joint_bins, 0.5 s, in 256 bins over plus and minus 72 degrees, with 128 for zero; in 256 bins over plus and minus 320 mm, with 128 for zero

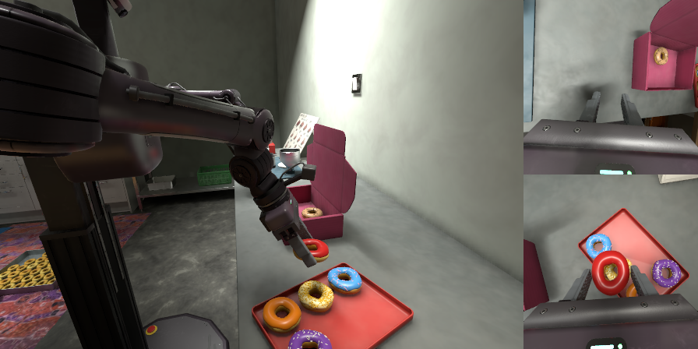R joints 103 74 -117 126 -63 -33 -26, 463 -316 122, 48 -15 -87, -30 -95 0, 66. L joints 105 84 -109 112 -59 13 -60, 472 308 168, 28 -39 -87, -7 -92 39, 35. Torso joints 732. Base. Camera 306 -732 431, 16 94 -31, 98 -19 -6

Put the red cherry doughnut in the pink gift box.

123 91 133 119 138 135 116 150 128 128 128 128 128 128 128 81 128 128 128 128
